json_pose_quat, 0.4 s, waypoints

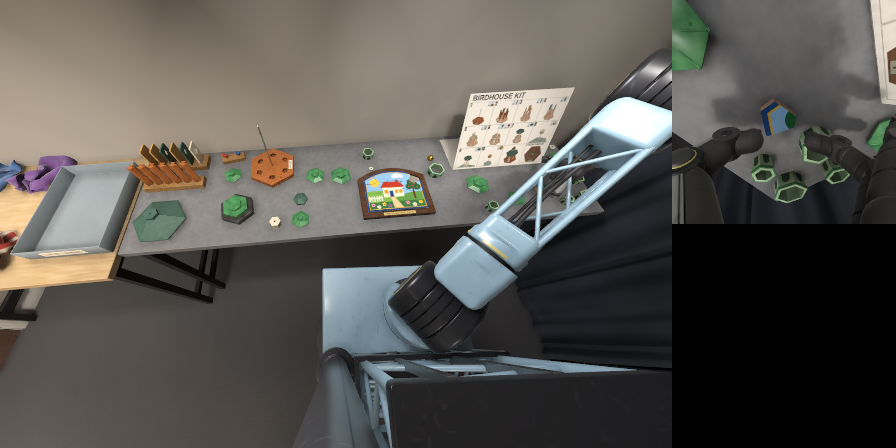R 552 -716 41, 8 -21 -97, 87 -47 17, 45, tips 0 -35 157, 30 123 159, 0 33 160, -30 124 157. Base. Head -2 63. Camera 3 201 804, 45 -1 -89, -3 -100 0
{"arm": {"position": [0.552, -0.716, 0.041], "rotation": [0.110, 0.857, 0.503, -0.020], "gripper": 0.045, "thumb": [0.000, -0.035, 0.157], "index": [0.030, 0.123, 0.159], "middle": [0.000, 0.033, 0.160], "ring": [-0.030, 0.124, 0.157]}, "base": [0.000, 0.000, 0.000], "head": [-0.030, 1.099]}

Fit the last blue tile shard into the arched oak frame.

{"arm": {"position": [0.553, -0.714, 0.010], "thumb": [0.000, -0.035, 0.158], "index": [0.030, 0.125, 0.157]}, "head": [-0.028, 1.099]}
